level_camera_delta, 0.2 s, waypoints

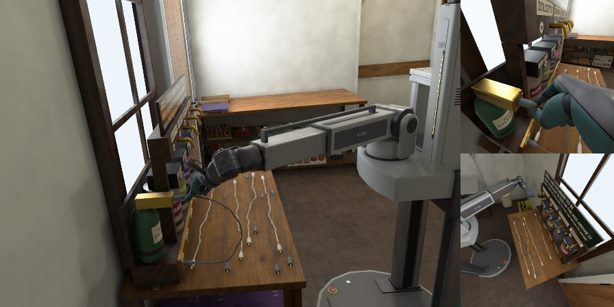R -184 504 981, -62 79 -5, -9 0 100, 0, tips 14 46 120, 16 60 122, 6 37 80, -8 28 66, -17 31 57. Base. Camera 798, -3 34 94, 100 8 0

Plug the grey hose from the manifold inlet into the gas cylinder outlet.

R491500499500500500500t504522489i503479493m500499497r500500498l500500501 B500500500
